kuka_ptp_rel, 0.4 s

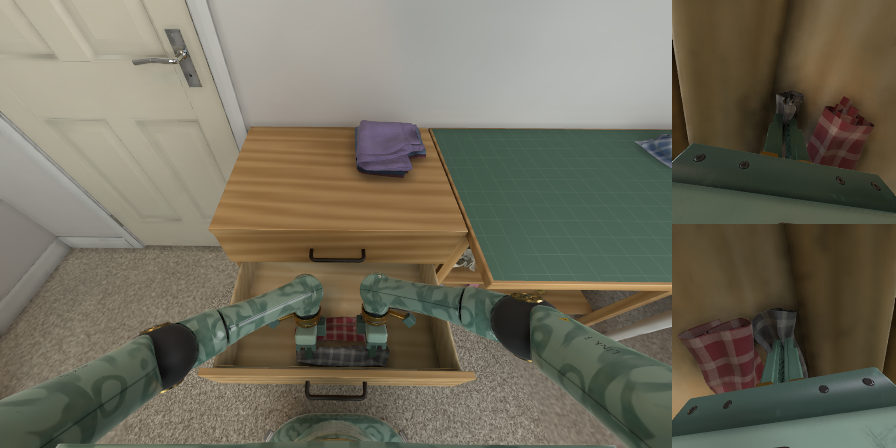R joints 52 13 -92 60 99 -86 -16, 331 -96 534, -45 1 -89, -89 1 45, 4. L joints 41 9 -72 58 86 -99 -14, 326 72 535, -45 0 -89, 89 -1 -45, 6. Torso joints 254. Base. Head 0 52. Camera 178 0 1282, 62 0 -78, 0 -100 0

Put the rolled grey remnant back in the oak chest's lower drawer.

R: PTP_REL {A1 -0.21, A2 -0.51, A3 0.20, A4 -1.38, A5 -0.06, A6 0.25, A7 -0.98}
R: GRIP(0.4)
L: PTP_REL {A1 0.04, A2 -0.50, A3 0.11, A4 -1.39, A5 -0.34, A6 0.66, A7 -1.06}
L: GRIP(5.5)
